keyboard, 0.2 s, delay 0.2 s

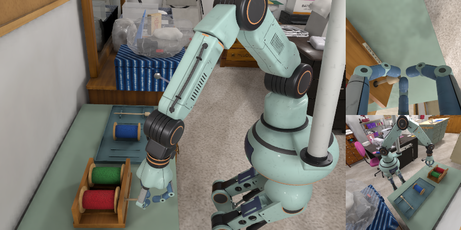R -37 605 516, -13 99 -1, 53 6 -85, 13, tips 0 -14 133, 12 7 133, -12 8 132. Camera 659, 3 52 85, 100 -5 0

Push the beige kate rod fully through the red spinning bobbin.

> a5 w1
